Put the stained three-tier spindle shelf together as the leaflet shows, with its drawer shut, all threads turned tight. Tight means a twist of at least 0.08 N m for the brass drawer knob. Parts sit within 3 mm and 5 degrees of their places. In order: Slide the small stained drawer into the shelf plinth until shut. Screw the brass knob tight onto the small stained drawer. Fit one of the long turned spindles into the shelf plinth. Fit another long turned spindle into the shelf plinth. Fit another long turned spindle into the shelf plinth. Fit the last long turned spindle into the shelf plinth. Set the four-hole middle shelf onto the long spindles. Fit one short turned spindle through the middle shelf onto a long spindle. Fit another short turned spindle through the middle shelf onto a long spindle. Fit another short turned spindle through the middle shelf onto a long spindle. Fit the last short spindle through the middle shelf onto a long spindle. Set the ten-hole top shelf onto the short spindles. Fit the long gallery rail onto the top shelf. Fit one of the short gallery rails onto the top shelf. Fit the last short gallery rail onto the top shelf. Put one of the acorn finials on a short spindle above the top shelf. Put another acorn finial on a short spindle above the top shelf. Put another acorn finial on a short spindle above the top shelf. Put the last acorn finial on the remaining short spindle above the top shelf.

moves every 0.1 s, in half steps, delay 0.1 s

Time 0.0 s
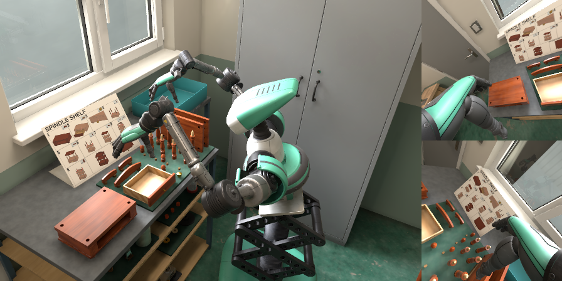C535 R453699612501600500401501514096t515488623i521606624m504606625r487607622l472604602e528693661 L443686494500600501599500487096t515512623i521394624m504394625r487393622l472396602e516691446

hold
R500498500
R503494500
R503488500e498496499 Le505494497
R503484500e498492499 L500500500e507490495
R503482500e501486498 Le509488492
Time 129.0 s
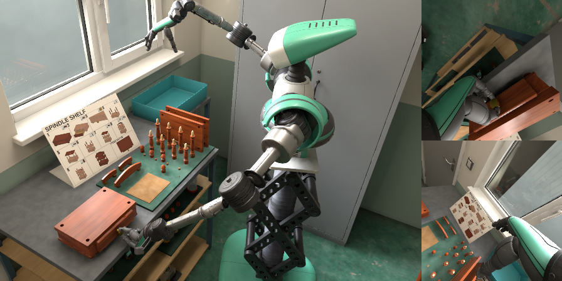C535 R454639612501600500401501514096t515488623i521606624m504606625r487607622l472604602e537633652 L426768476413507549494400503010t516470624i516436626m506455579r490460570l479461562e528683445

Lt496487497
Lt497486497i504515496
Lt497484497i504515496
Lt498483497i504515496
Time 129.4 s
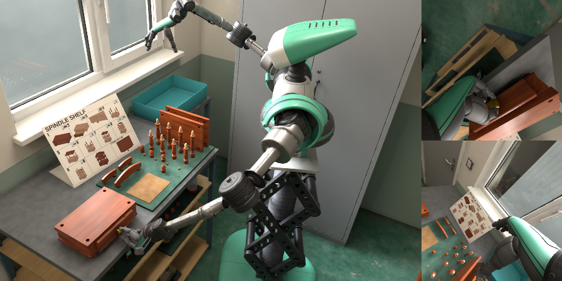C535 R453639612501600500401501513096t515488623i521606624m504606625r487607622l472604602e537633652 L426768476413507549494400503008t510469624i521438626m506455579r490460570l479461562e528683445

Lt499483497i502516495
L499500502t500483497i500516495
hold
Lt493498499i503500500
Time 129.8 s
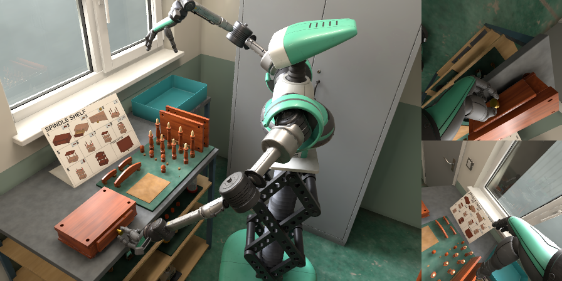C535 R454639612501600500401501513096t515488623i521606624m504606625r487607622l472604602e537633652 L426767475413507549494400503003t507467625i528443625m506455579r490460570l479461562e528683445

Lt492500499i505497500
Lt494501499i503495500
Lt503506499i497493500
Lt511508500i489492500
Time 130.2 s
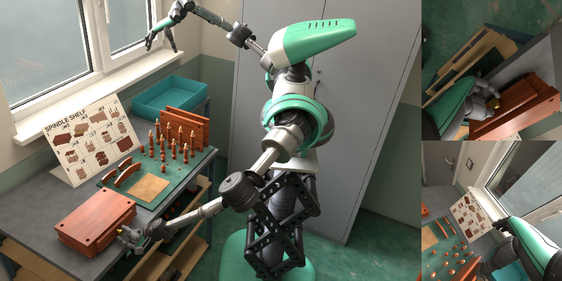C535 R453639612501600500401501514096t515488623i521606624m504606625r487607622l472604602e537633652 L426768476413507550494400503006t500467624i531439625m506455579r490460570l479461562e528683445

Lt515507500i485494500
Lt512503500i488498500
Lt507496499i495505499
Lt503488498i500512498
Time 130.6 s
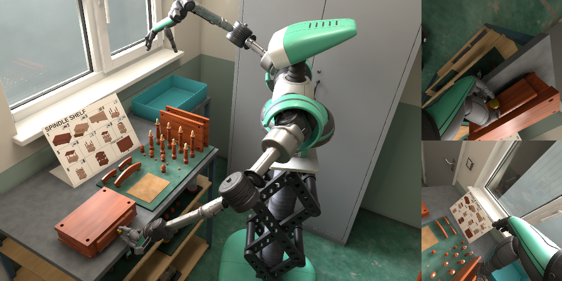C535 R454639612501600500401501514096t515488623i521606624m504606625r487607622l472604602e537633652 L426768476413507550494400503014t517473624i515433625m506455579r490460570l479461562e528683445

Lt501485497i502516497
Lt498487497
Lt497487496i502514496
Lt496487497i503514496
Lt496486496i504514495
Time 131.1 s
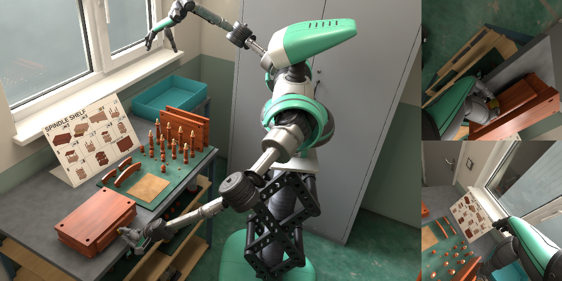C535 R454639612501600500401501514096t515488623i521606624m504606625r487607622l472604602e537633652 L426768476413507549494400503010t516470624i516437626m506455579r490460570l479461562e528683445

Lt496485496i505515495
Lt495484496i504515495
Lt495483497i503516496
Lt496483497i501516496
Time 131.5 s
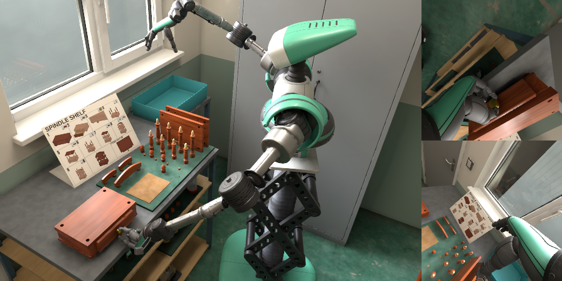C535 R453639612501600500401501513096t515488623i521606624m504606625r487607622l472604602e537633652 L425767475413507549494400503006t512469625i524440626m506455579r490460570l479461562e528683445

Lt497483497
Lt499488498i499508498
Lt495494499i502500500
Lt489500499i505494501
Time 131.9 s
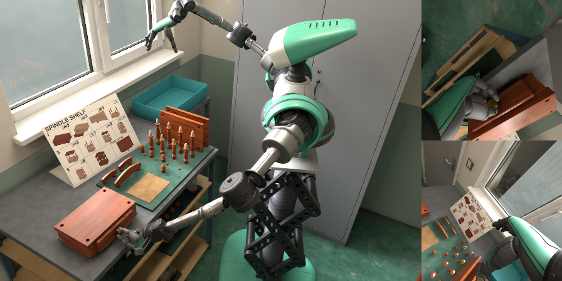C535 R454639612501600500401501513096t515488623i521606624m504606625r487607622l472604602e537633652 L425767475413507549494400503002t510467626i527446625m506455579r490460570l479461562e528683445

Lt490501498i505493500
Lt498503498i500492500
Lt507507499i492492500
Lt513507500i487493501
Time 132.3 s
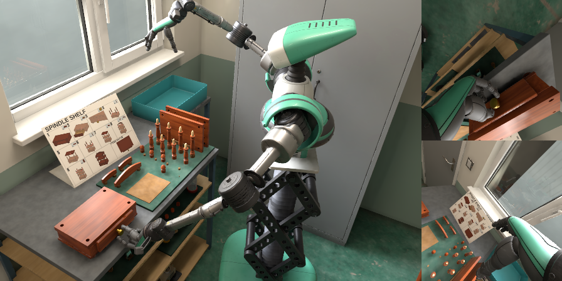C535 R453639612501600500401501514096t515488623i521606624m504606625r487607622l472604602e537633652 L426768476413507550494400503010t504470624i528436625m506455579r490460570l479461562e528683445

Lt501500500i499500500
Lt500499500i500501500m500500499r500500499
Lt505502500i494498499m500501496r500500498l500500498
Lr500499497
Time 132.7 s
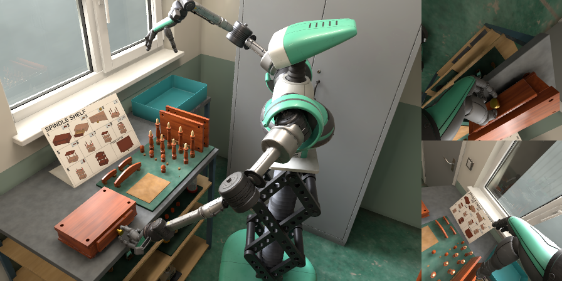C535 R454639612501600500401501514096t515488623i521606624m504606625r487607622l472604602e537633652 L426768476413507550494400503013t509472624i522434626m506455577r490460569l479461562e528683445

L500498500501500498500r500500498
L500498500504500498500t502502500r500500498l500500499
L500500500508500496500i499499500
L500500500515500491500
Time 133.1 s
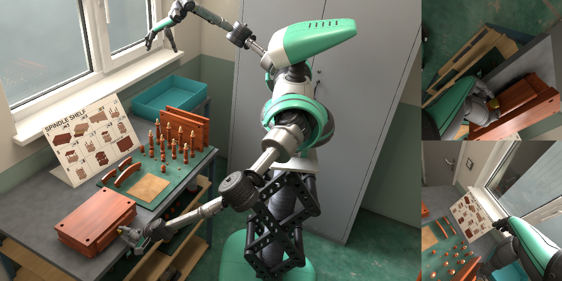C535 R454639612501600500401501514096t515488623i521606624m504606625r487607622l472604602e537633652 L426768476413507550493400502017t515475624i516431625m506456575r490460567l479461560e528682445

L498498499523500488500
L498498499527500486500
L500500500524500486500
L499500502518500491500
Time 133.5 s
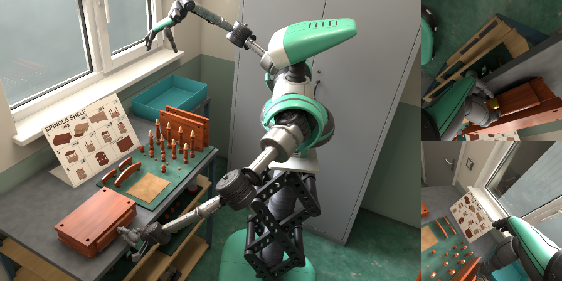C535 R453639612501600500401501514096t515488623i521606624m504606625r487607622l472604602e537633652 L426768476414507551484402486018t515476624i516431625m506456575r490460566l479461560e526682447

L498500499511500493500
L500500500
L500498500
hold
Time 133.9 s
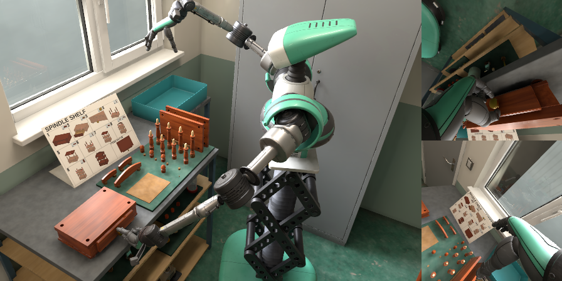C535 R453639612501600500401501514096t515488623i521606624m504606625r487607622l472604602e537633652 L425768476414507551480404479018t515476624i516431625m506456575r490460566l479461560e525683448

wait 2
Lt500497500i500502500
Lt500495500i500504500
Lt500495500
Lt500496500i500504500
Lt500501500i500504500
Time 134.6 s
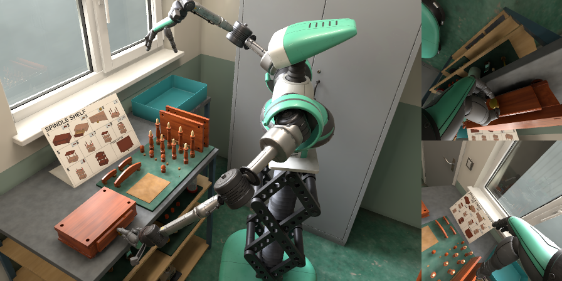C535 R454639612501600500401501514096t515488623i521606624m504606625r487607622l472604602e537633652 L425768476414507551480404480012t515472624i516434625m506456575r490460566l479461560e525683448

Lt500501500
Lt501490498i501508498m500500499r500500499l500500499
Lt502475492i503521492m500500497r500500497l500500498
Lt504464484i506533484l500500497
Lt504464483i506534482m500500497r500500497
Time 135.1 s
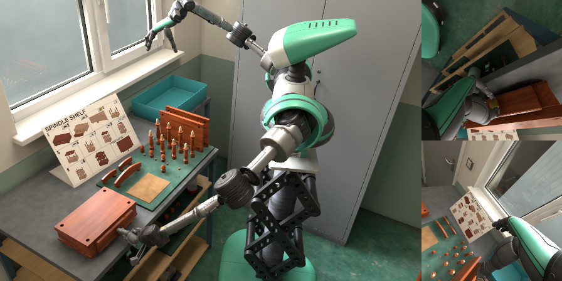C535 R453639612501600500401501514096t515488623i521606624m504606625r487607622l472604602e537633652 L425768476414507551480404480009t515470624i516436625m506456573r490460565l479461559e525683448

Lt505463483i507535482m500500497r500500497l501500497
Lm500500497
Lm500500497r500500497l501499498
Lm500500497l500500498
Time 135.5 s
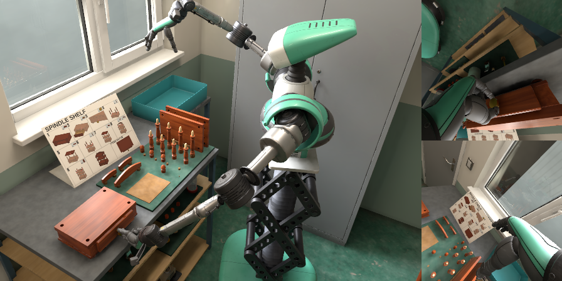C535 R453639612501600500401501514096t515488623i521606624m504606625r487607622l472604602e537633652 L425768476414507551480404480008t515469624i515437625m506456569r491460561l479460555e525683448

Lt505463482m500500497r499500497l500500498
L502500501499500502500
L502500501495500503500m500500497r500499498l500499498
L502500501491500505500
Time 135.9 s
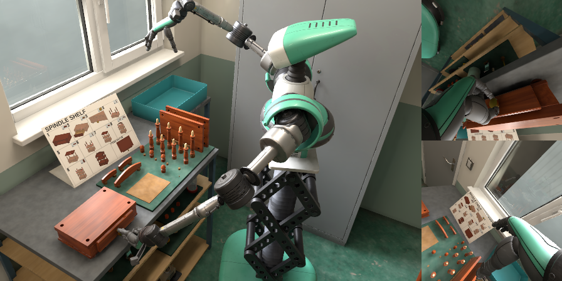C535 R453639612501600500401501514096t515488623i521606624m504606625r487607622l472604602e537633652 L425768476414507551481404481008t515469624i515437625m506456565r490460558l479460552e525683448

L502500501488500506500
L500500500487500507500m500499498r499499499l500499499
L500500500487502507500
L500500500488500506500
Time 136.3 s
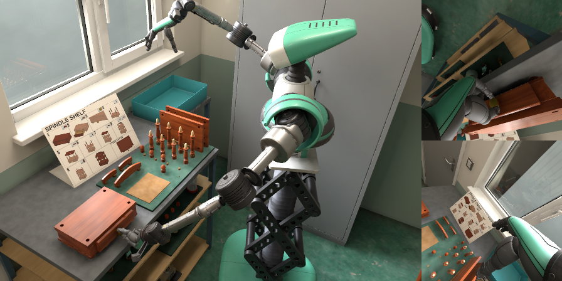C535 R454639612501600500401501514096t515488623i521606624m504606625r487607622l472604602e537633652 L425768476414507551486402490008t517469624i515437625m506455563r490459557l478459551e526682447

L500500500492500504500t502464483r500498499
hold
hold
L500500500496500502500
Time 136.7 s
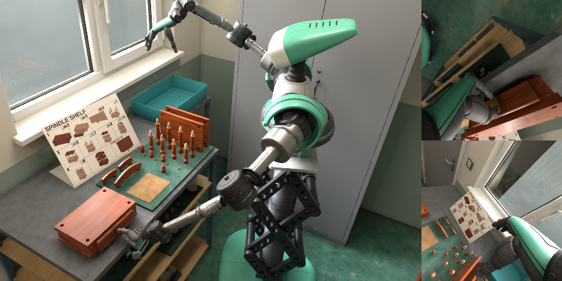C535 R454639612501600500401501514096t515488623i521606624m504606625r487607622l472604602e537633652 L425768476414507550488401493008t518469624i515437625m506455562r490457556l478459551e527682446

L500500500495500503500
L500500500492500504500
L498500499491500505500t499464482i507536481
L500500497491500505500
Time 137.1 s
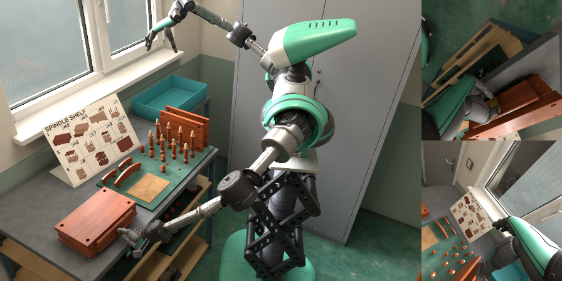C535 R454639612501600500401501514096t515488623i521606624m504606625r487607622l472604602e537633652 L426768476414507550490401497008t519468624i515437625m506455562r490457556l478459551e527682446

L500500497491500505500
hold
L500500500
hold
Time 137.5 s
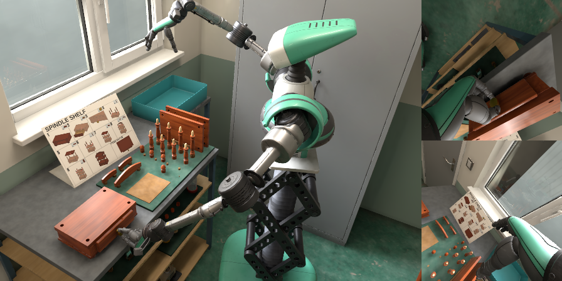C535 R454639612501600500401501514096t515488623i521606624m504606625r487607622l472604602e537633652 L425768476414507550493400501008t518468624i515437625m506455562r490457556l478459551e528683445

Lt498464483
Lt498472489i505528488
Lt499490497i502510497
Lt500501500i500499500
Lt500501500
Lt500501500i500499500
Lt500501500i500498500
Lt499505500i500496500m500501502r500501501l500501501
Lt498506500i500496500m500501506r500501502l501503503
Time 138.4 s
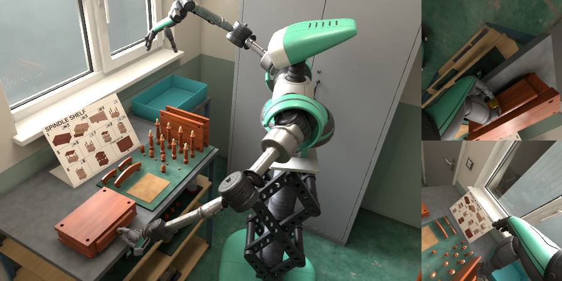C535 R454639612501600500401501514096t515488623i521606624m504606625r487607622l472604602e537633652 L425768476414507550493400502012t519471624i515434625m506455562r490457556l478459551e528683445

Lt497504500i500498500r500502506l500502505
Lm500500506r500501504
Lt498499500m500500502r500501506l500500502
Lm500500502r500501505l500499503
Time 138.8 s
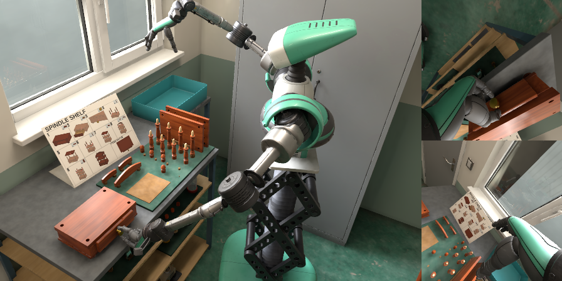C535 R454639612501600500401501514096t515488623i521606624m504606625r487607622l472604602e537633652 L425768476414507550493400502019t516476624i515430625m506456569r490459561l478461555e528683445

Lm500500502r500501503
Lr500500502l500500503
Lm500500502
Lm500500502l501500501
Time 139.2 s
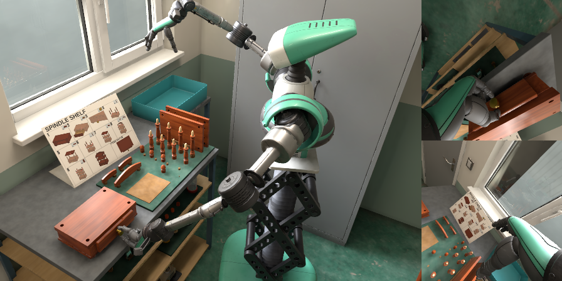C535 R454639612501600500401501514096t515488623i521606624m504606625r487607622l472604602e537633652 L425768476414507550493400502018t515475624i515430625m506456572r490460566l478461559e528683445

Lm500500502l501500501
Lt500503500i500497500m500500502
L509498495t500506500i500495500
L520496491
L535490482
L544480477
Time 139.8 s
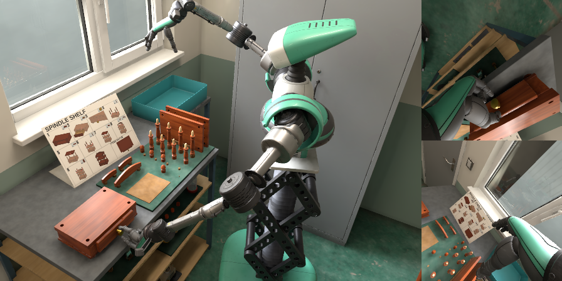C535 R453639612501600500401501513096t515488623i521606624m504606625r487607622l472604602e537633652 L427767475414507550493400502024t515480624i515426625m506457574r490460566l479461560e529682444

L547466474502498501500
L542454477504496501500
L528446484508492499500
L515442491511488499500
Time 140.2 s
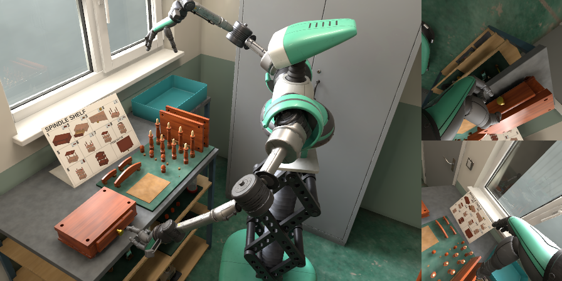C535 R454639612501600500401501514096t515488623i521606624m504606625r487607622l472604602e537633652 L436761470413506548493400500026t515481624i515425625m506457574r490460566l479461560e538677436

L504444498516484500500
L494450501520478501500
L485454506523474500500
L480456509526472500500
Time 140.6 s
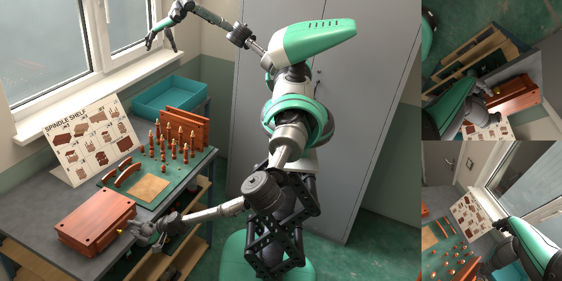C535 R454639612501600500401501514096t515488623i521606624m504606625r487607622l472604602e537633652 L437749468407502536493401487026t515481624i515425625m506457574r490460566l479461560e544670431

L477456510527472501500
L477458507526472500500
L477458507526472500500e510518500
L477456507527472501500e510520500
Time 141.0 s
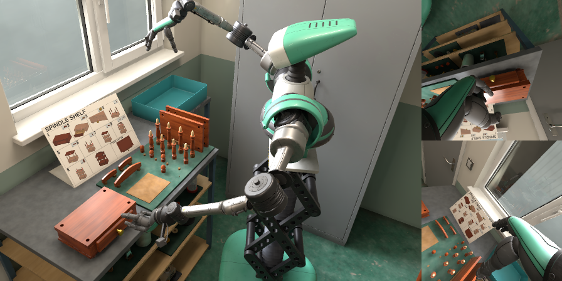C535 R454639612501600500401501514096t515488623i521606624m504606625r487607622l472604602e537633652 L432740469401497516498405468026t515481624i515425625m506457574r490460566l479461560e545672431

L481462505527472501500
L477460500526472503500
L480464497526472503500
L481466492527472504500
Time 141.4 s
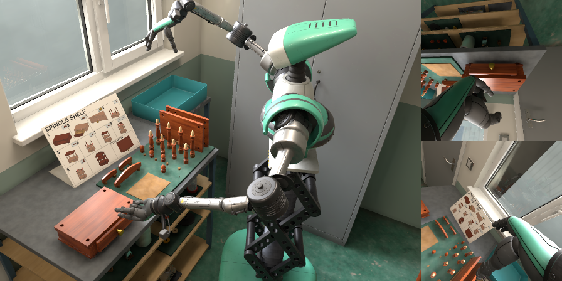C535 R454639612501600500401501514096t515488623i521606624m504606625r487607622l472604602e537633652 L428733469400495498505412452026t515481624i515425625m506457574r490460566l479461560e546675431

L483468486527472504500
L484470482529474505500
L485470477528474507500
L486474473528474507500
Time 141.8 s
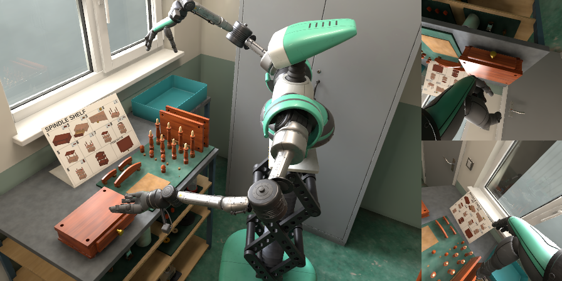C535 R454639612501600500401501514096t515488623i521606624m504606625r487607622l472604602e537633652 L424726465403496475520426436026t515481624i515425625m506457574r490460566l479461560e547679432

L485474470527474508500
L485474470527474508500
L487474469528474510500
L488476470529474508500
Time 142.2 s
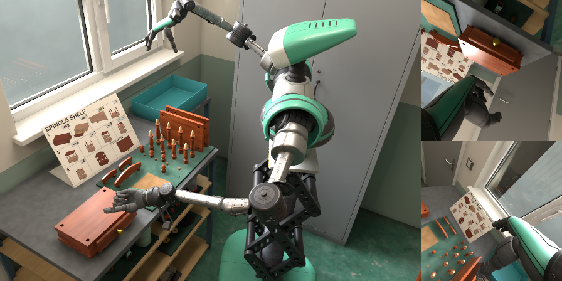C535 R454639612501600500401501514096t515488623i521606624m504606625r487607622l472604602e537633652 L422721459409497459534438429026t515481624i515425625m506457574r490460566l479461560e548682433

L490478471528474507500
L493478474527474508500
L499482476527474508500
L503484477528474507500
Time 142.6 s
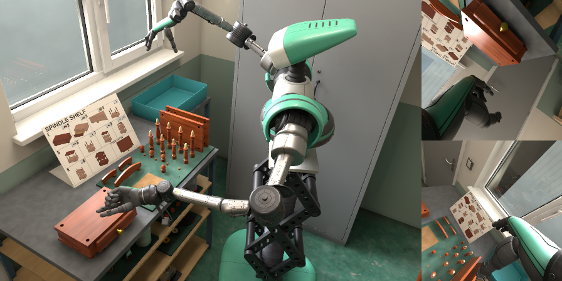C535 R454639612501600500401501514096t515488623i521606624m504606625r487607622l472604602e537633652 L420717453418503443550456426026t515481624i515425625m506457574r490460566l479461560e548686434

L508488481528474507500
L512492482528472510500
L518496484527472508500
L521496486527472508500
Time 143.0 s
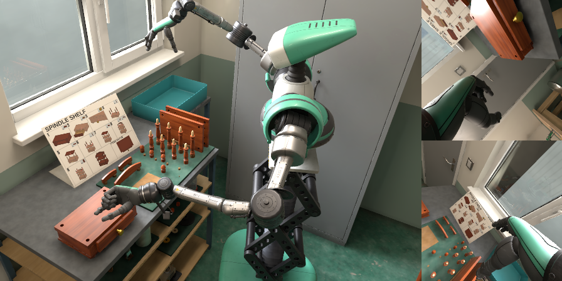C535 R454639612501600500401501514096t515488623i521606624m504606625r487607622l472604602e537633652 L422715448430512430566474430026t515481624i515425625m506457574r490460566l479461560e549690436

L524496489527474508500
L526500487527474508500
L527500486527472508500
L524500486527472508500
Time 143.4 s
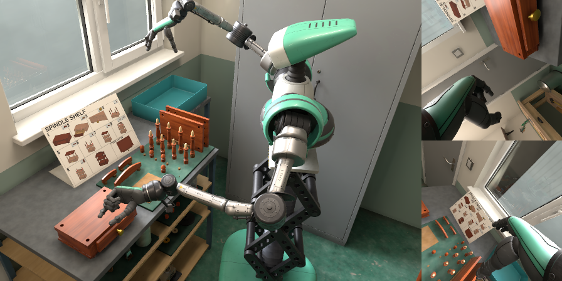C535 R454639612501600500401501514096t515488623i521606624m504606625r487607622l472604602e537633652 L427715444443523421579491440026t515481624i515425625m506457574r490460566l479461560e552695438

L523498488525476507500
L519500489521480506500
L515500494515484504500
L509500495509490502500
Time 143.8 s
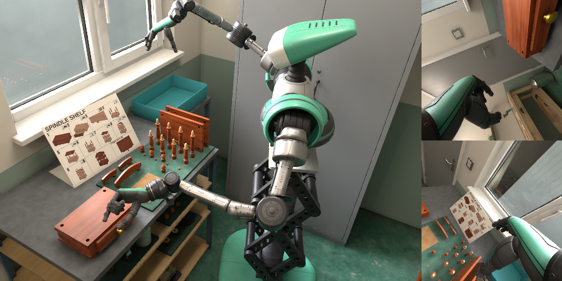C535 R454639612501600500401501514096t515488623i521606624m504606625r487607622l472604602e537633652 L432715442455535418589505454026t515481624i515425625m506457574r490460566l479461560e554700440

hold
L501500498500498500500
hold
hold
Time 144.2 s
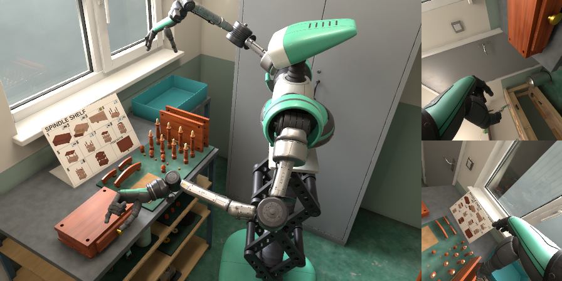C535 R454639612501600500401501514096t515488623i521606624m504606625r487607622l472604602e537633652 L434716441459538417591507459026t515481624i515425625m506457574r490460566l479461560e554701441

Li500499500
Lt500504500i500495501m500500504
Lt500513502i502486502m499495523
Lt500523500i505476500m498472543
Lt500525498i506477498m498448543
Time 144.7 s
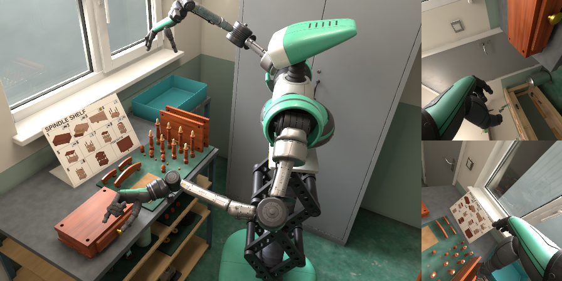C535 R454639612501600500401501514096t515488623i521606624m504606625r487607622l472604602e537633652 L434716441459538417591507459050t515495626i517409627m505450601r490460566l479461560e554701441

Lt500518497i506485497m499446525
Lm503468506
Lm502485499
Li501497499m502494500
